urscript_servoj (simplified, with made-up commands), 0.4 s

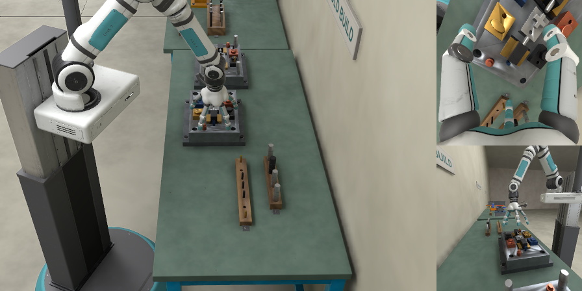R joints -44 37 114 32 28 9, 374 391 993, -11 23 -97, 99 13 -8, 158, tips 0 -91 147, 86 -28 146, 53 72 147, -53 72 147, -87 -28 146. Torso joints 846. Base. Camera 1019 -1078 2164, -30 71 -64, 92 40 1
servoj([-0.7698, 0.6473, 1.9872, 0.5566, 0.4827, 0.1589])
rq_move(0)
set_thumb([0.000, -0.091, 0.147])
set_index([0.086, -0.028, 0.146])
set_middle([0.053, 0.072, 0.147])
set_ring([-0.053, 0.072, 0.147])
set_little([-0.087, -0.028, 0.146])
set_torso([0.846])
set_base([0.000, 0.000, 0.0000])

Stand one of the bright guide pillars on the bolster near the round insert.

servoj([-0.7610, 0.6393, 1.9779, 0.5392, 0.4997, 0.1699])
rq_move(25)
set_thumb([0.000, -0.076, 0.147])
set_index([0.075, -0.024, 0.147])
set_middle([0.047, 0.064, 0.147])
set_ring([-0.046, 0.064, 0.147])
set_little([-0.076, -0.024, 0.147])
set_base([0.000, 0.000, -0.0001])
